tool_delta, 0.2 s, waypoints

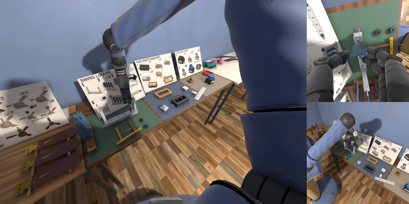R -181 437 531, -1 100 -1, 36 0 -93, 37, tips 0 -31 176, 15 33 178, -15 23 176. Base. Camera 588, 0 66 75, 100 0 0

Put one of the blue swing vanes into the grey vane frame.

R502498502500500500485t500507499i500488497m500500500 B500500500
